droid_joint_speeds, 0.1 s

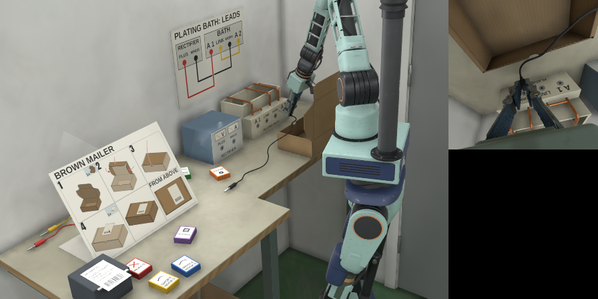R joints 64 36 7 115 45 14 -80, 372 -418 95, 38 -16 -91, 37 93 -1, 12. Torso joints 438. Base. Camera -263 1684 993, 37 -82 -43, -93 -37 -8

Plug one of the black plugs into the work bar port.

[0.38, 0.26, 0.34, -0.09, 0.03, -0.18, -0.38, 1.00, 0.000, 0.000, 0.000, 0.00]
